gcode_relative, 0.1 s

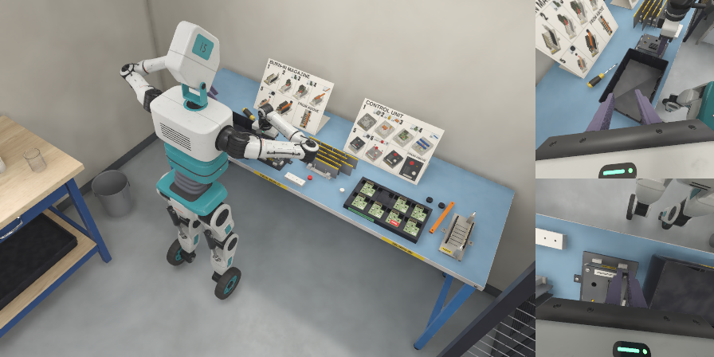R 355 -167 59, 0 0 -100, -9 100 0, 12. L 366 159 251, 33 -47 -82, -82 -57 0, 48. Base. Camera -896 -994 1505, 57 36 -74, 57 -82 4

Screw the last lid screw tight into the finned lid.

T1 G91 G1 X-0.3 Y-1.2 Z-0.1 A-0.1 B0.4 C12.3 S12.3
